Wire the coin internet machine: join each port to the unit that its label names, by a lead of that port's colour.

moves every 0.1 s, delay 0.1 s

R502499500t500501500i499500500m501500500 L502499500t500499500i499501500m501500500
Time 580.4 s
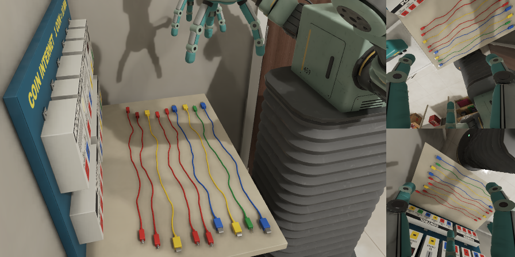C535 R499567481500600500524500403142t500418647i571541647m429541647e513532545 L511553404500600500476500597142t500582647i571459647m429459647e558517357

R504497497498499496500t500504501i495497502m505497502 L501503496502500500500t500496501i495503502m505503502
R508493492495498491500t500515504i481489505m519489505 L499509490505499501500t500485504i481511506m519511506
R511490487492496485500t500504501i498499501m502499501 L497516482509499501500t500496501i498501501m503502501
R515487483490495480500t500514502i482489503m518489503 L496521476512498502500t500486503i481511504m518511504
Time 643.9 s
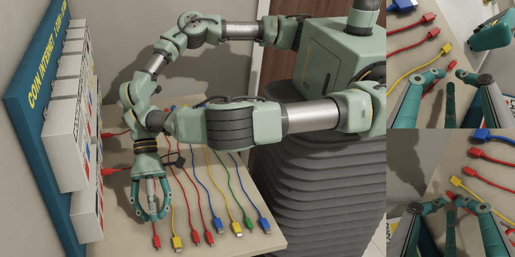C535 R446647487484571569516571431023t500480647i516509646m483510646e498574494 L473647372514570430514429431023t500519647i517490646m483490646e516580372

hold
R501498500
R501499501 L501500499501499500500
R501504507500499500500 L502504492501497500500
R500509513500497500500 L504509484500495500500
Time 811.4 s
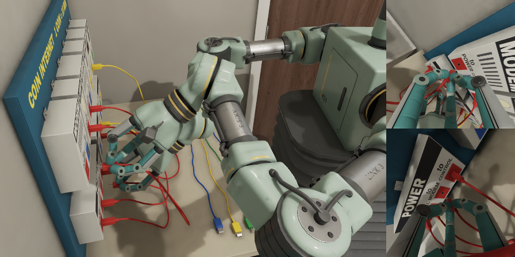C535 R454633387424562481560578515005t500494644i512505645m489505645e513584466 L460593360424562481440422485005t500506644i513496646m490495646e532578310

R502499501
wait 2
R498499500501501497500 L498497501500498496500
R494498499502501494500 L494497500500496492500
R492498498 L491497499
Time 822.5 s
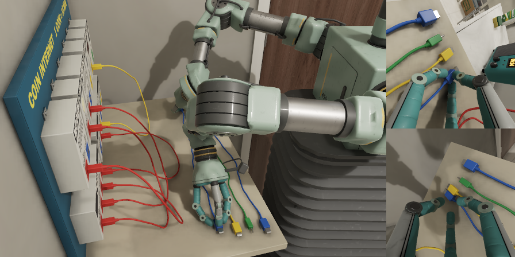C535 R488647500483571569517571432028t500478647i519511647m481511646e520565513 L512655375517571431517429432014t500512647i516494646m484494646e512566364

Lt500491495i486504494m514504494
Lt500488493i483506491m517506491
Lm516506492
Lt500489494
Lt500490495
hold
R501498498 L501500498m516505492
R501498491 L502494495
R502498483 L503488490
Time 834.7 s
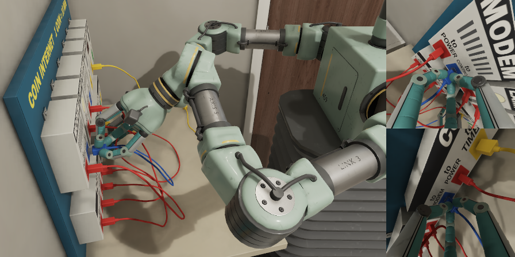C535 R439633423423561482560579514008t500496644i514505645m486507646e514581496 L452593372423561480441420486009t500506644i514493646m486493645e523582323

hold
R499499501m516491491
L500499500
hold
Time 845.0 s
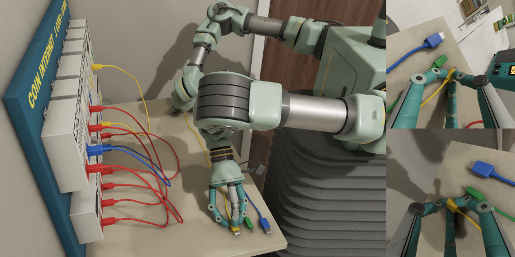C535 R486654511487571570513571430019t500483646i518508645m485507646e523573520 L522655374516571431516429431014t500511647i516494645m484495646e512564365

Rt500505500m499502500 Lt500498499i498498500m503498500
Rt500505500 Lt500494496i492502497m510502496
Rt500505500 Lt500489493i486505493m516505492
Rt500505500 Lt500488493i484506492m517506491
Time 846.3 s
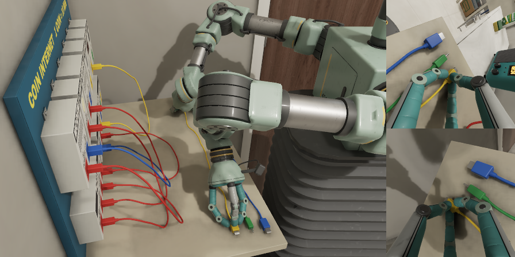C535 R486654511486570570514571431009t500494645i516506645m486506645e523573520 L522654374516571431515429431008t500505644i514495645m486495645e512563365

R500464492503482501500t500506496i486495493m515494492 L492455514499516501500
R498470495504478502500t500506497i485494493m516494492 L487454520499521500500t500495497i484506491m517506491e509467518
R496476496505475502500t500507496i484494492m517493491e510498517 L483457527498523500500e509472523
R494482496505474502500t500506497 L480460535498524500500i483505491m518506490
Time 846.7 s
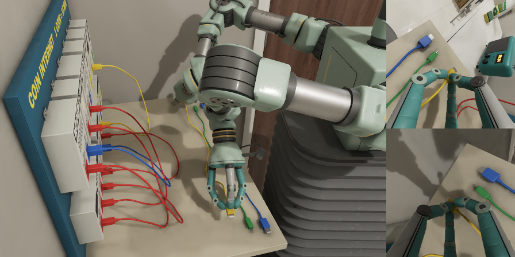C535 R485644508473568568525573436008t500496644i515506645m487505645e524566522 L519642379504570429504429430007t500505644i514494645m486495646e514553369

R492485495505474503500m517494491 L478462539498524500500
R492485494504474503500 L478461543498525500500
R491485493503474502500 L478460545498525501500t500495498
R491483492502473501500 L478459546498525501500m518505490
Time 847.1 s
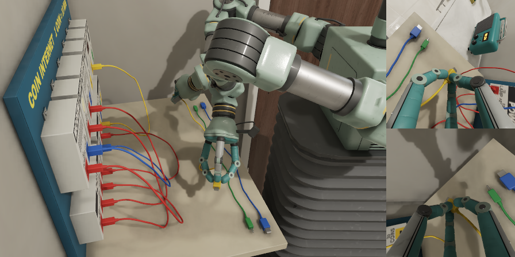C535 R482640507454564561539577448008t500496644i515506645m487505645e528567528 L511631391487569429487427432007t500505644i514494645m486495646e517546377

R491482492500473500500m518494491 L478459547498525501500t500496498e511485524
R491482492499473499500 L476459548498525501500i482505491
R490480492498474498500t500505497i483495491m518495490 L475459548499525501500m519505490
R488478492497476494500 L472460548499525501500
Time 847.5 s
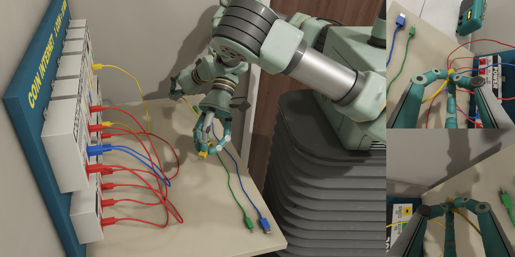C535 R478635505439565546551576461008t500496644i515506645m487505646e534569536 L503619405468567433471426439007t500505644i514494645m486495645e521540386

R486475491495478491500 L470460547499524501500
R484472491493481486500 L466461545499524502500i482504490
R481471491492483483500 L463462544499524502500m519504490e496511506
R479473492492483482500t500505498 L461463543499523502500e492518504
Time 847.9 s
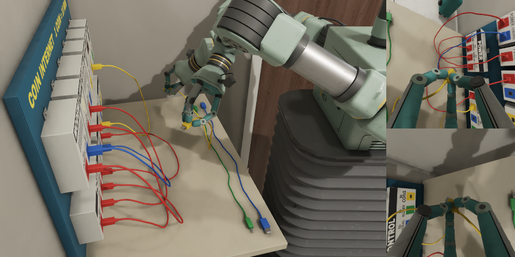C535 R474629502438573529566569470007t500496644i515506645m487505646e541567544 L494607420452566442457425449007t500505644i514494645m486495645e523537390

R476477494494481484500m518496490 L458464541499523502500t500497498i483504491
R472484496496478490500m519496490 L457465541499523502500
R467491498498475496500 L455466540499523502500t500497499i482504491
R460498499500475503500t500504498i482495491 L453468539499522502500
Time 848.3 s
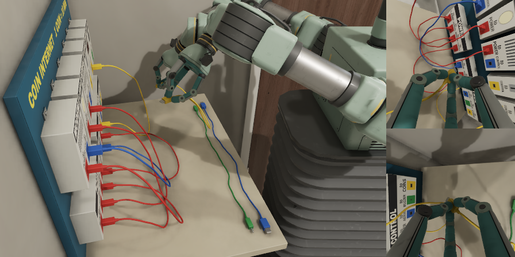C535 R467623500446583513581555481007t500496645i515506645m487506646e543563545 L480597433439565455448424462007t500505644i514494645m486494645e521542391

R454502499501475508500m518496490 L451471538499522502500e488540510
R449508499501477513500 L448478535500521502500m519504490e489545513
R446513498500479517500i482496491 L445487531500521503500e490547514
R448517498499481518500 L444497522500518503500e492545512
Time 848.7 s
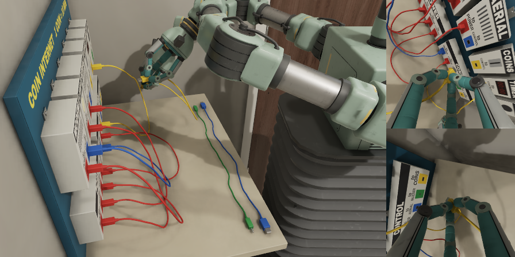C535 R452624499439579499579561501008t500496645i515506645m487506646e542569545 L465588446430564469441423474007t500505644i514494645m486494646e518553394

R451519498499483519500m519496490 L445505513500515503500t500498499
R454518497499486517500t500509495i485493493m516492491 L450510504500511502500i481504490
R458517495498489514500 L457512498
R463512494499492510500 L464511494
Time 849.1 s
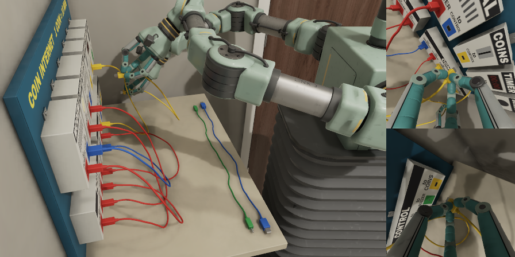C535 R437630499427567486566574512007t500497644i515507645m487506646e540578544 L448590450425563479439422483007t500505645i514493645m486494646e516564397

R469509493 L472509493
R480504495 L482505494m520503490
R489501496 L491502496500501501500
hold
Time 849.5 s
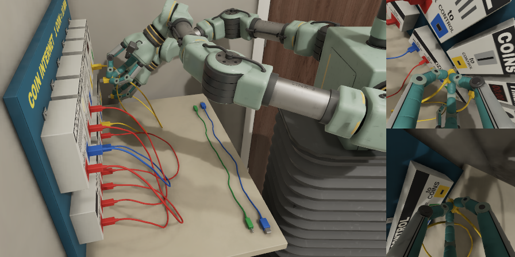C535 R427633497424563482561578515007t500497644i515507646m487506646e535583539 L439593449424563481439422485008t500505645i514493645m486494646e516568398

Li481503490
Lt500499499
hold
hold
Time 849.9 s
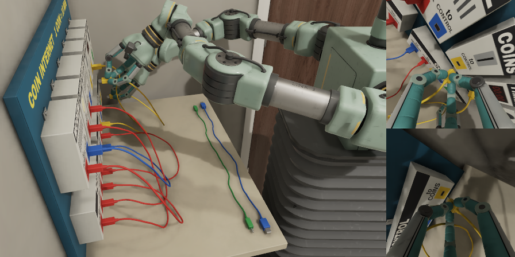C535 R426633497424562482560578515007t500497644i515507646m487506646e534583538 L439593449424562481440422485008t500505644i514493645m486494646e516568398

hold
L503499498
R503498498 Lm520503489
hold
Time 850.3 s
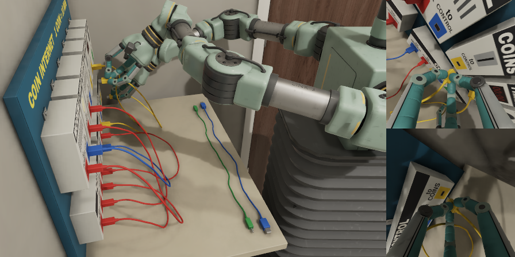C535 R426633497424562482560578515007t500497644i515507646m487506646e534584538 L439593449424562481440422485008t500505644i514493645m486494646e516568398

L503498498
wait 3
Li481504490
R500498498500501500500 L500498498500499499500
R496498497500504500500 L496498497500499497500
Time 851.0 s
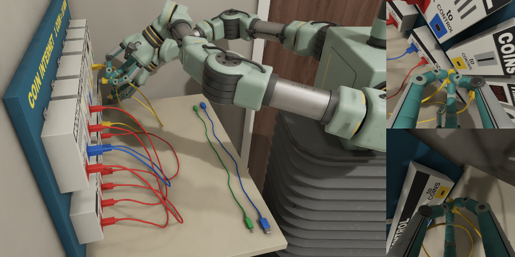C535 R427633497424562482560578515007t500497644i515507646m487506646e534583538 L439593449424562481440422485008t500505644i514493645m486494645e515568397

R492497496501505500500 L493498496500498496500
R490498495501505501500 L491498495500499496500
R490497496 L491498495
R491498496 L492498495
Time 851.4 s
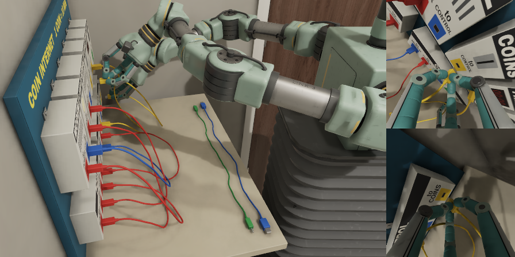C535 R425633496423562485561578513007t500497644i515507646m487506646e533584536 L437593448426565480437424485008t500505644i514493645m486494645e516567400

R492498497 L494498496
R493498497 L495499496
R494498496 L495499495
R495498496 L495499495
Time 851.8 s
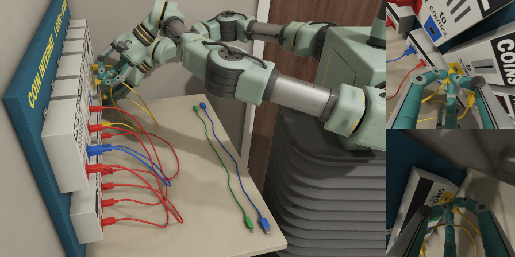C535 R421633496423562486561579512007t500497644i515507646m487506646e531584533 L434593447427566480436424485008t500505644i514493645m486494645e517567402

R495498497 L495500494
L496500495
hold
hold
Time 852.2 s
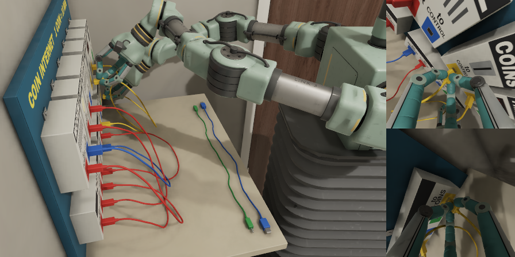C535 R421633496423562486561579512006t500498644i515507646m487506646e530584532 L433593447427566480436424485008t500504644i514493645m486493645e518567403

hold
R497499497 L497500495
R496499497500500500500 L496501494
R495499496 L494501493
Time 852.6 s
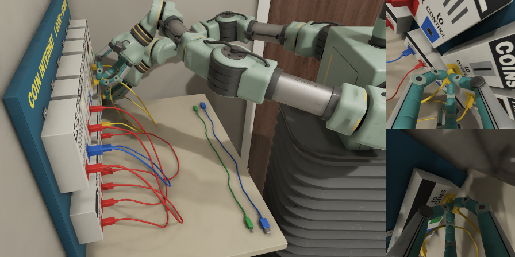C535 R420633496423562486561578512006t500498644i515507646m487507646e529584531 L433593447427566480436425485008t500504644i514492645m486493645e518567403

R494499496 L493501493
R493500496 L492501493
L492501492
R494500497
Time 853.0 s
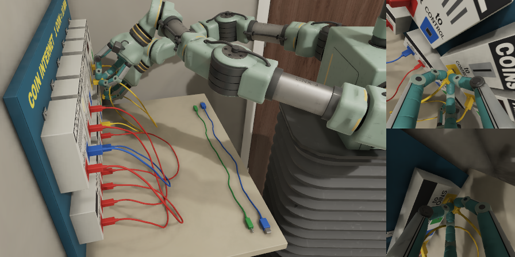C535 R420632495423562486561578512006t500499643i515507646m487507646e529584530 L432593447427566481436425485008t500503643i514491645m486492645e518567404

L494501492500499501500
Lm520506490
L494502493
Li481507490
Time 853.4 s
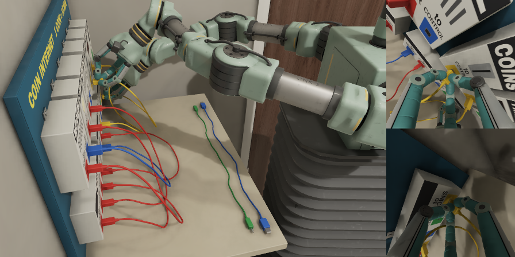C535 R419632495423562486561578512005t500500642i515507646m487507646e528584530 L432593447427566481436425485008t500504643i514491645m486491645e518567404

hold
Lt500498500i476510486m524510486
Lt500495498i473512482m527512482
hold
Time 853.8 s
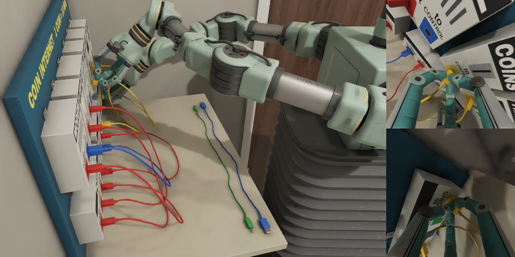C535 R419632495423562486561578512006t500501642i515507646m487507646e528584529 L432593447427566481436425484008t500503643i514491645m487491645e518567404

L493501492i474511483m527511483
Li474511484
Lm527510483
Lt500497498
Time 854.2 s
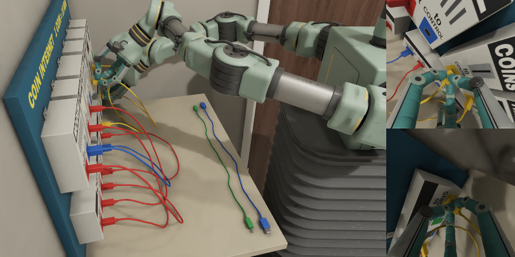C535 R419632495423562486561578512006t500501642i515507646m487507646e528584529 L432593447427566481436425485007t500502643i514491644m486492645e518567404

L493502492
hold
Lt500497499
Lt500489493i479513488m522513487
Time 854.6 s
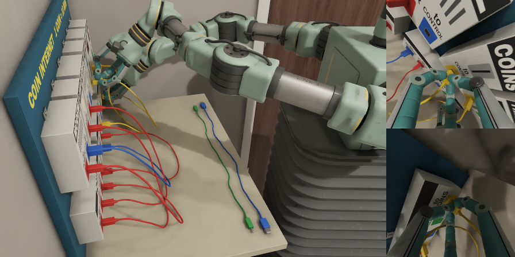C535 R419632495423562486561578512006t500501642i515507646m487507646e528584529 L432593447427566481436425484007t500502643i514491644m486492645e518567404

hold
L496501493t500489492
Lt500490493i478512487
Lm523513486
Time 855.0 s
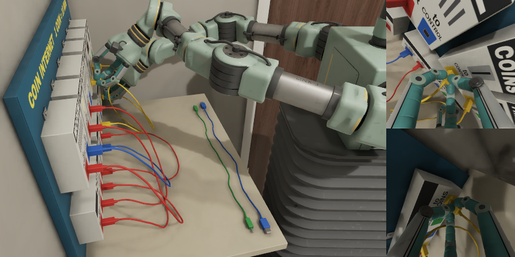C535 R419632495423562486561578512006t500501642i515507646m487507646e528584529 L431593446427565481436424484006t500501642i514492645m486492645e518567404

L495501492
hold
L494501491
Lt500492495i477511486
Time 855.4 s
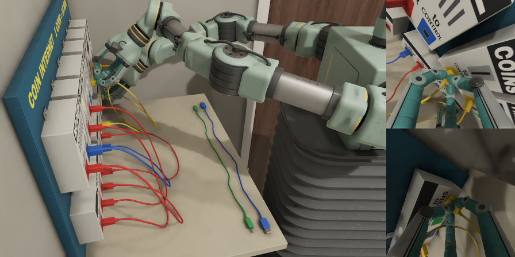C535 R419632495423562486561578512006t500501642i515507646m487507646e528584529 L431593446427565481436424484005t500501642i514492645m486493645e518567404

L494501491
L494501491
Lt500493496m524512485
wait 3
R498500498t500506497i482492490m519490489 L496501493t500495497i477511487m524511486
R499499498t500507495i480491488m521489487 L498500495
R500499498500500501500e499498500 L500499497t500496497i478510487m523510486
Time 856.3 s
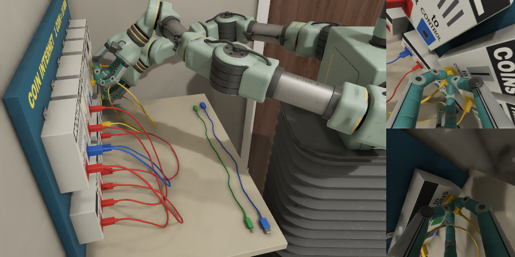C535 R419632495423562486561578512006t500501642i515507645m487507646e528584529 L431593446427566481436424485006t500500641i514491645m486492645e518567404

R500499498500500502500 L502499498t500497498i483508491m518508490
Rt500500499i485494493m515492492 Lt500499499i494503497m506503497
R500499498499500503500t500486503i496500498m503499497 L502499498t500501500i500499500m499500500
R500499499499500503500t500477505i504505501m494504501 Lt500502500i501499500m498499500
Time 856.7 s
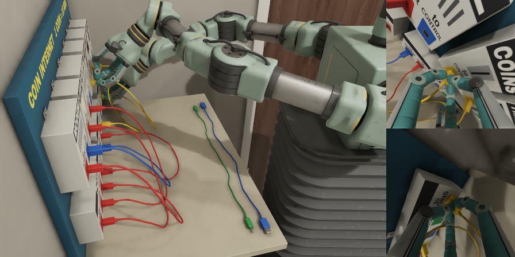C535 R419632495422562486560579512006t500501641i515506645m487507646e528583530 L431593446427565480436424484006t500500642i515492645m486492645e518566404

R500499498499500503500t500477505i505506502m493506501 L502499498t500503500i502498500m498498500
Rt500487503i505506502m493506502 L503499498t500505501i503498500m497498500
Rt500489503i503502501m497503501 Lt500517503i507496500m494495500
Rt500489504i501500500m499500500 Lt500517504i506497501m495497501
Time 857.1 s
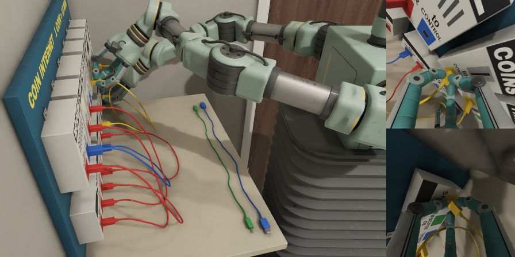C535 R419633495421560486559580512025t500485644i519512647m480511646e529584531 L430593446427565480437424484013t500504642i517490645m483491645e518566404

R500496498500500501500t500487504m501499500 Lt500513503i503499501m498499501
R500496498t500487505 Lt500507502i499501501m501501501
Rt500486505 Lt500507503i497502501
Rt500486505 Lt500508503
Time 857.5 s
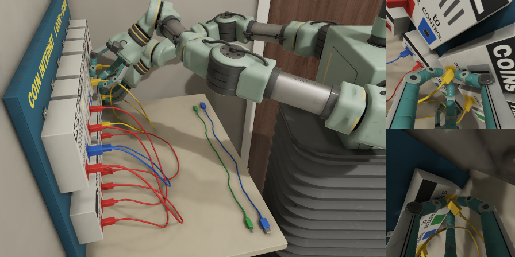C535 R419633495421559486558581511027t500482644i520512647m480512647e530584532 L431592447427565480437424484028t500517645i522487646m479488646e518566404

R503496499500498501500t500485505 L503498497t500508503
R507497501499495502500t500484505 L504496498t500509503
R513499502499494503500t500484504 L507492498t500510503
R519501503t500493503i498499500m503499500 L509489499
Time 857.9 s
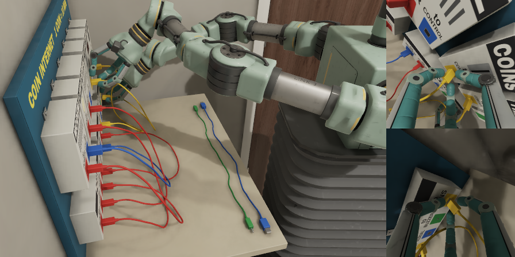C535 R420633495421559484558581512029t500479646i520512647m480511647e530584533 L432592447427565480437424484027t500519645i519489647m480489647e518566403

R520504503499498503500t500504500i495497500m505497500 L509489499t500509503
R518506502499499504500t500509499
R512507501498500506500t500510498i495497500m505497500
R507505500498500508500t500508499i495497500m505497500 Lt500503501
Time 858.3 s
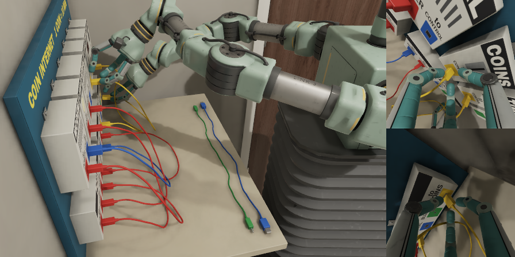C535 R425634496420556481555583513025t500477648i517510647m484509647e535586538 L433590447427565480437424484031t500526648i519489647m480489647e518565402

R503504499498500509500t500507500i495497500m505497500 Lt500501501
R502502499498500511500t500506500i495497500m505497500 Lt500499500
R501501499497500512500t500506500i495497500m505497500
R501500499497500513500t500506500i495497500m505497500 Lt500499499
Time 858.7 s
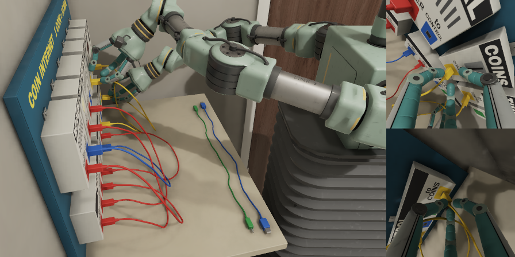C535 R426635497415549480547587512010t500486647i511507647m490506647e538593540 L434589447427565480437424484032t500527648i519489647m480489647e518565402

R501498499497500513500t500501499i495497499m501499499 Lt500498499
R500496499497500513500i494497499 Lt500497499
R499496499498500511500i494496499
Rt500499500i496498499
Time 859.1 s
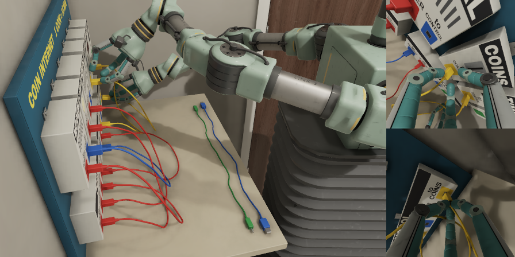C535 R426635497410537478536593509005t500489646i508505647m490505647e541602541 L434590447427565480437424484030t500525647i519489647m480489647e518565402

Rt500506498i492495495m510495495
Ri492495494
hold
hold
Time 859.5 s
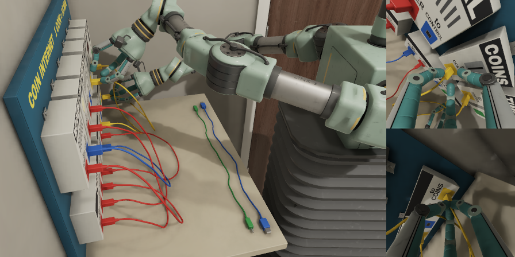C535 R426635497408531478530595508001t500492645i506503647m490504647e543606541 L434590447427565480437424484029t500523647i519489647m480489647e518565402

R499497498
R498497498
R496496498
R495496498
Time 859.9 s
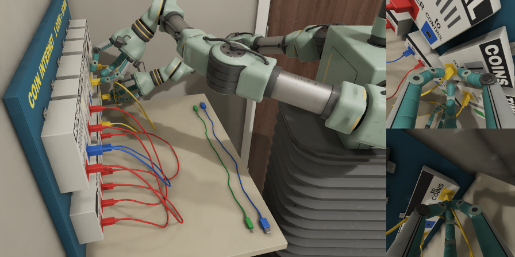C535 R426635497408531478530595508001t500492645i507503647m490504647e543606541 L434590447427565480437424484029t500523647i519489647m480489647e518565402

R493496496
R492496495
R490497495t500504498i490495495m510495495
R489496495t500505498i489495494m511494495
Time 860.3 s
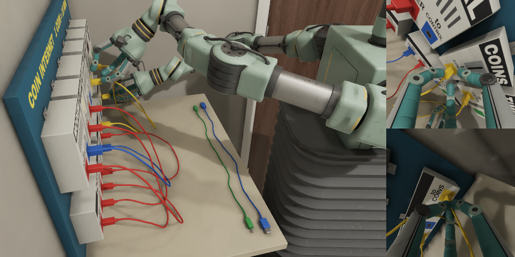C535 R425634497408531478530595508001t500492645i507503647m491504646e542606541 L434589447427565480437424484029t500523647i519489647m480489647e518565403

R489497495t500506497i488494493m512494494
R491496495i487493492m513493493
Rt500507496i486493491m515492492
Ri485492491m516491491
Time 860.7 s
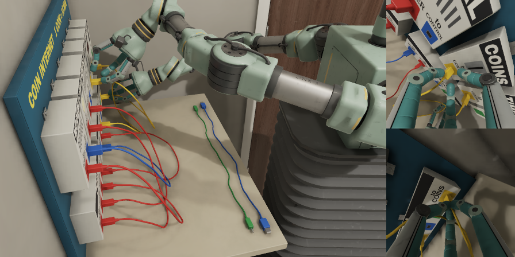C535 R424634497408531478530595508000t500493645i506503646m491505646e541605540 L434589447427565480437424484029t500523647i519489647m480489647e518565403

Rt500508496i484491490m517491491
Rt500509495i483491489m518490490
Ri482490488m519490489
Rt500510494i481489487m520489488
Rt500511493i480489486m521488487
R496497497t500512493i479488485m522488486
R501498498
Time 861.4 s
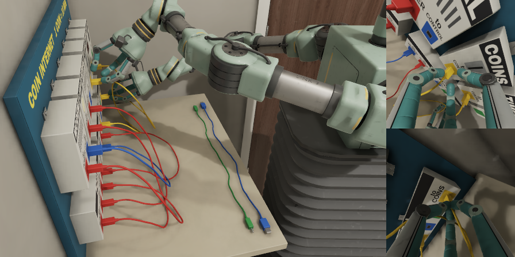C535 R424634497408532478531595508000t500494645i506503646m491505646e541605540 L434589447427565480437424484029t500523647i519489647m480489647e518565403

R502498499t500506495i486492490m515491490
Rt500496499i500500497m503499497
Rt500489501i509506500m494504500
Rt500488502i511508501m492506501
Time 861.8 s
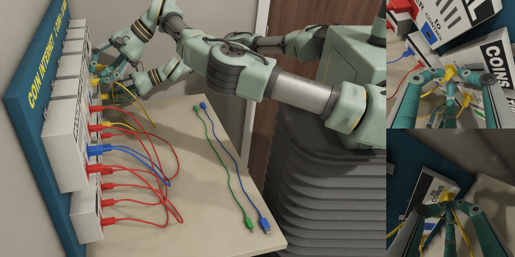C535 R424635497408531478530595508003t500491644i508503645m491505645e542606540 L433590447427565480437424484029t500523647i519489647m480489647e518565402

Ri510508502m491506502
Rt500497501i505503501m495503501
Ri501501500m499501500 L503498498
Rm501499500
